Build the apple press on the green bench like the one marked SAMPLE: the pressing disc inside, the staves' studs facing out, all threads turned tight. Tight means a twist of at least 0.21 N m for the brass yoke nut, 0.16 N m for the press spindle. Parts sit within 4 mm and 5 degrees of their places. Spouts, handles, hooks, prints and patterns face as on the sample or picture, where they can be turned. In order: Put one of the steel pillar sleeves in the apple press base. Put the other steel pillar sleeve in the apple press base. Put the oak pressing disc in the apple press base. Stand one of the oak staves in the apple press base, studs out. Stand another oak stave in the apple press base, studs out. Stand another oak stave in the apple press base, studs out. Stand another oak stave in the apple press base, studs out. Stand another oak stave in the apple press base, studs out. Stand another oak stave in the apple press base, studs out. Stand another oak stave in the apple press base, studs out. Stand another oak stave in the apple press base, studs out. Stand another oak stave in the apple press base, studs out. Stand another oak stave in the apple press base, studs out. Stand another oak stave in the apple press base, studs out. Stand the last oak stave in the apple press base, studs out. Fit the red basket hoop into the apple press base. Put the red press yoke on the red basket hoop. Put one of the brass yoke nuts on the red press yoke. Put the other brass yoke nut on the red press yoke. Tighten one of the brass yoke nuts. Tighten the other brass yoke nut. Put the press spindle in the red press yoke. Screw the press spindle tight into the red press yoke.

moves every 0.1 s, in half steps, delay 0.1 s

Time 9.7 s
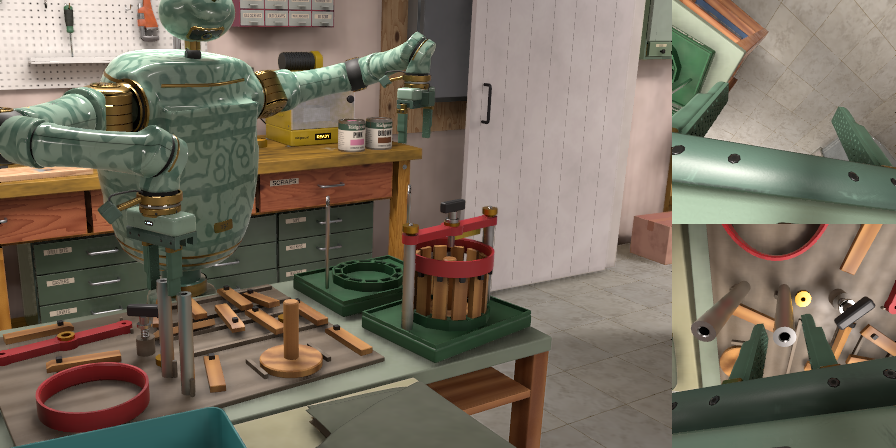C515 R431605526500600500418500558037e363547550 L550570712500600500559500581110e514534772

R499514501e500496500
R500508500
hold
hold
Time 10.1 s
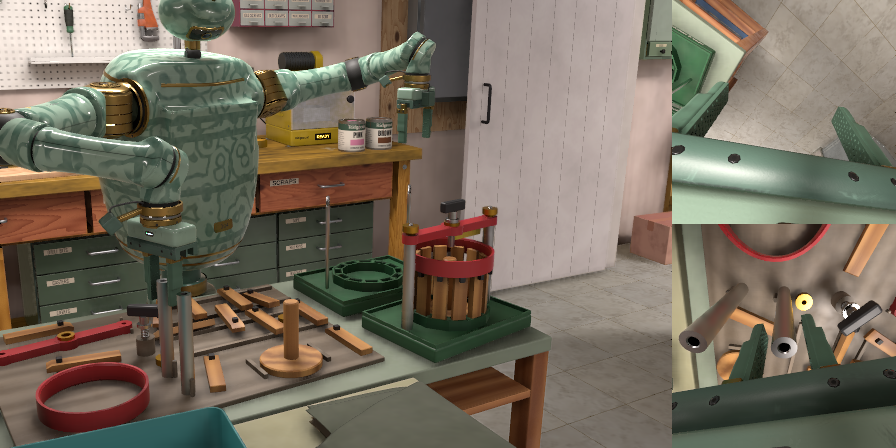C515 R431608526500600500418500558037e363546549 L550570712500600500559500581110e514534772

hold
R500498500500498500463
hold
hold
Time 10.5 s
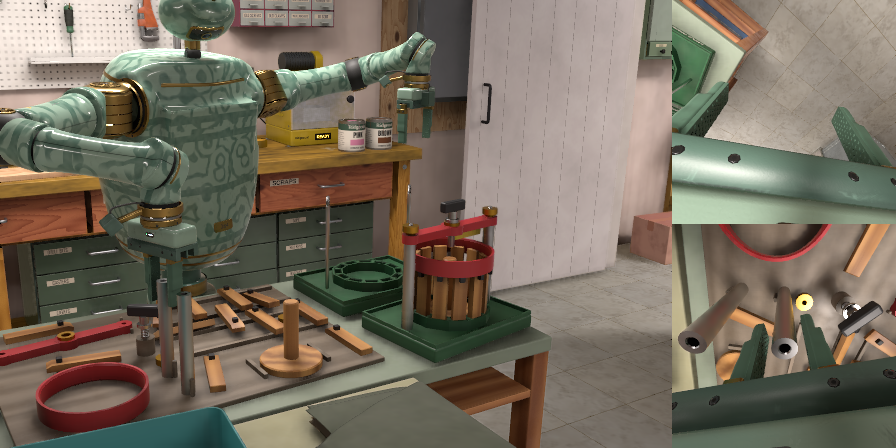C515 R431608526500600500418500557021e363546549 L550570712500600500559500581110e514534772

hold
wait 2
R499490501
R499476501
R500456500
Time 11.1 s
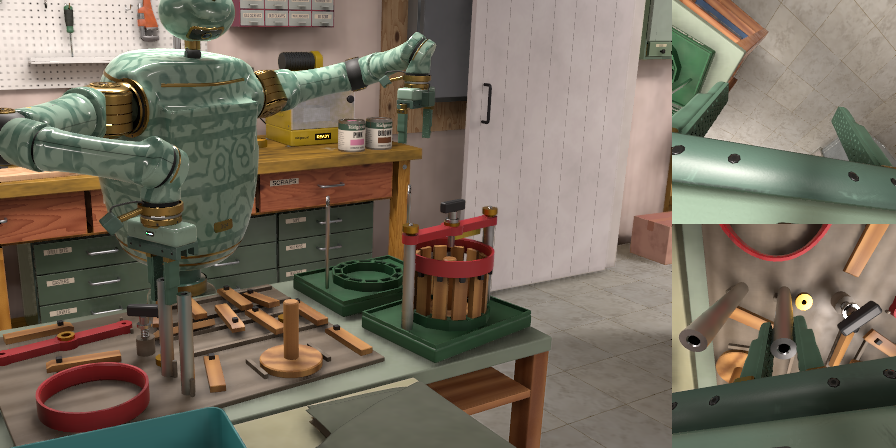C515 R431606526500600500418500557021e363546550 L550570712500600500559500581110e514534772

R500440500
R500432500
R500434500
R500450500
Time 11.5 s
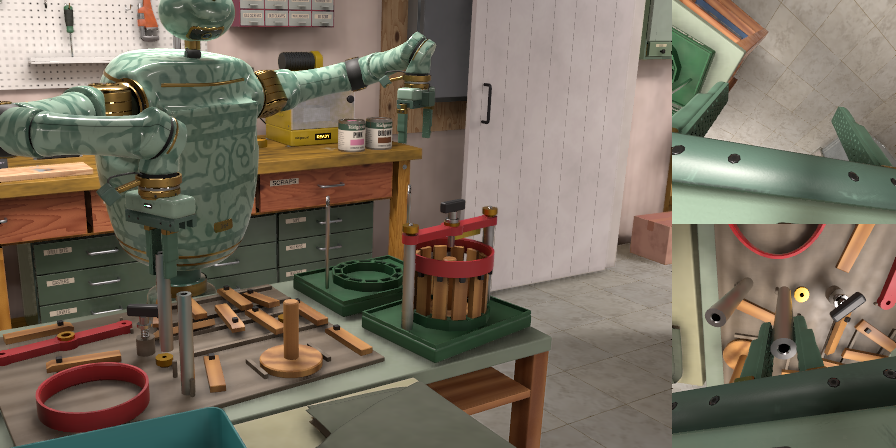C515 R431593526500600500418500557021e363542550 L550570712500600500559500581110e514534772

R500468500
R500486500500502500500
hold
R499498501
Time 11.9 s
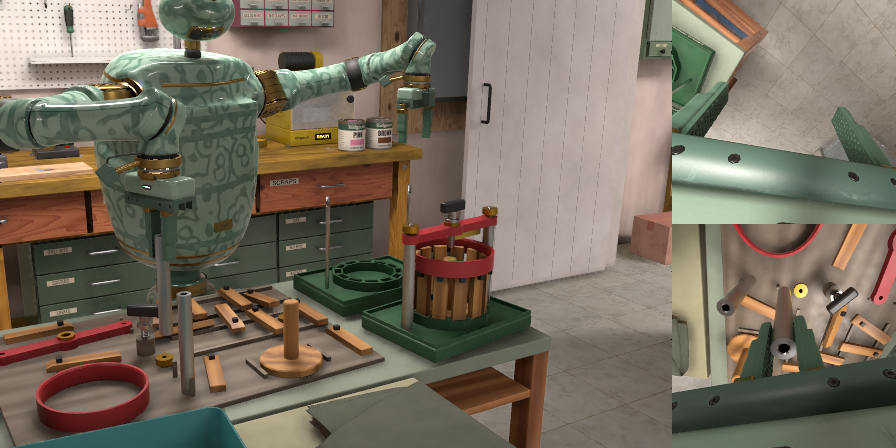C515 R431589526500600500418500558021e363541549 L550570712500600500559500581110e514534772

hold
B500501500
B503506496
B508516488
B514528480
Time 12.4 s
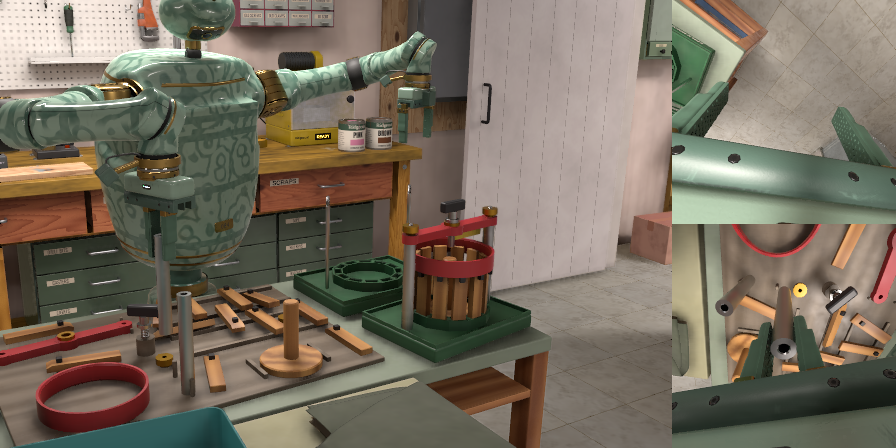C515 R431589527500600500419500559021e364541552 L553570711501600500560500580110e518534772

R506498503 B519540472
B524548467
B527553462
B528556461
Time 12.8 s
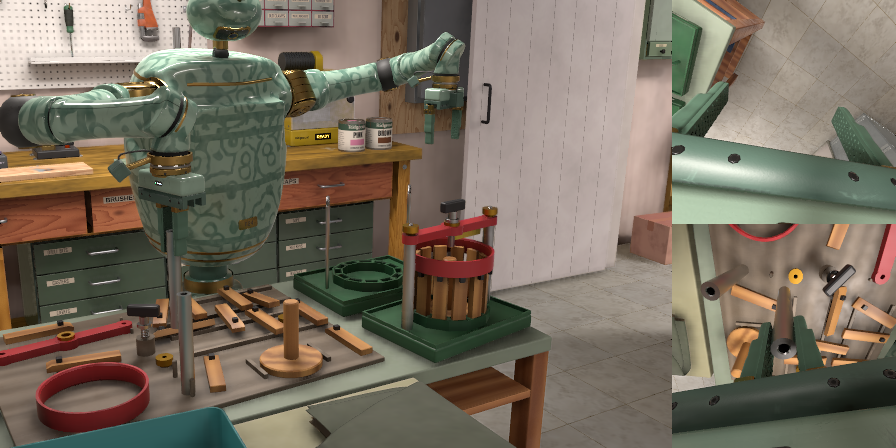C515 R436589535500600500425500566021e371541565 L574570707500600500567500574110e544534770

B528557460
B527553462
B524547466
B520539473
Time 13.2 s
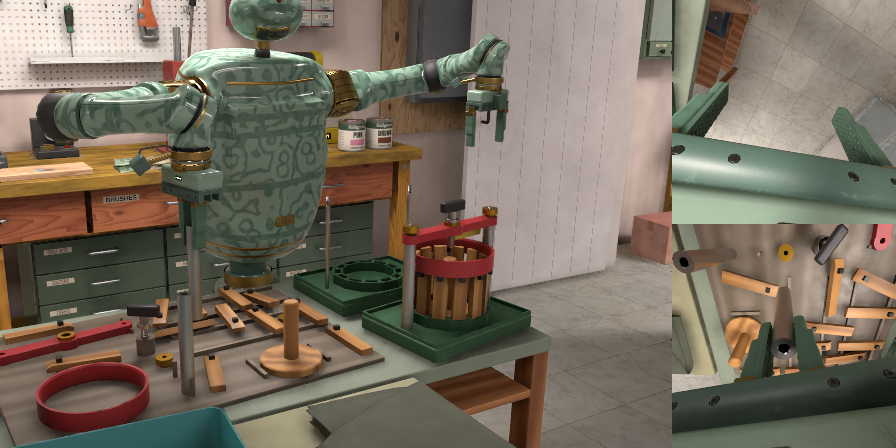C515 R442589543500600500432500574021e380541580 L598571699500600500575500566110e575534765

B514530480
L496498501500500500500 B508518488
hold
hold
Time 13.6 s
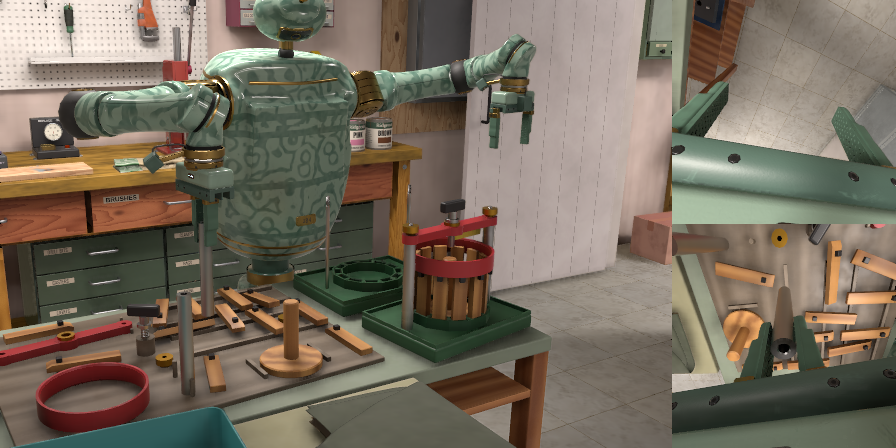C515 R445589546500600500435500576021e384541586 L607571696500600500577500563110e586534763

hold
hold
hold
hold
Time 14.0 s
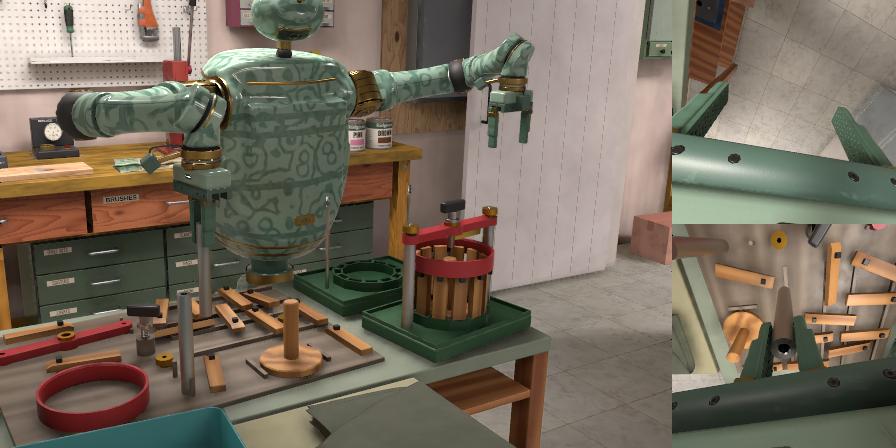C515 R445589546500600500435500576021e384541586 L606570696500600500577500563110e586534763

hold
R507492510
R521482525
R541468544500498500500
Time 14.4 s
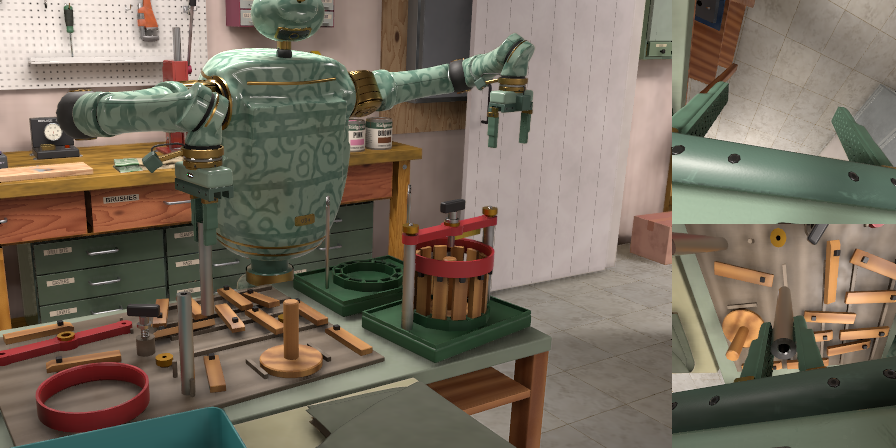C515 R446588548500600500435500576021e385541585 L606570695500600500577500563110e586534763

R558456561500496500500
R571444578500496500500
R581436588500496500500
R587432594501496499500
